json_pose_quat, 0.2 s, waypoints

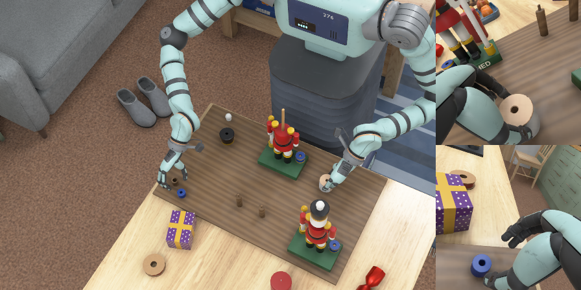R 611 -239 65, 20 33 -92, 86 -50 1, 45, tips 12 11 104, 20 68 105, 5 68 105. L 385 173 45, 3 -37 -93, -100 -9 0, 25, tips 12 -12 105, 13 -63 105, 5 -38 53. Base. Camera 1242 452 1755, -41 -32 -85, -50 86 -9
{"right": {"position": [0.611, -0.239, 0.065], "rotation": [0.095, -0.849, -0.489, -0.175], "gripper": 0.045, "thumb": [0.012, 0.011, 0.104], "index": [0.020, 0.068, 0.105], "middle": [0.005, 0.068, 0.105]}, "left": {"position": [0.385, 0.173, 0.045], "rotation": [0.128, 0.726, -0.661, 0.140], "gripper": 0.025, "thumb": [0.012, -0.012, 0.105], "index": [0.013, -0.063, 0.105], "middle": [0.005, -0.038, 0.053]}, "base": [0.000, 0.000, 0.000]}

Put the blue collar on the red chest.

{"right": {"position": [0.613, -0.235, 0.056], "rotation": [0.098, -0.850, -0.488, -0.172], "gripper": 0.044, "thumb": [0.012, 0.012, 0.104], "index": [0.020, 0.067, 0.105], "middle": [0.005, 0.067, 0.105]}, "left": {"position": [0.385, 0.173, 0.044], "rotation": [0.128, 0.725, -0.662, 0.140], "gripper": 0.010, "thumb": [0.014, -0.025, 0.103], "index": [0.014, -0.050, 0.102]}}
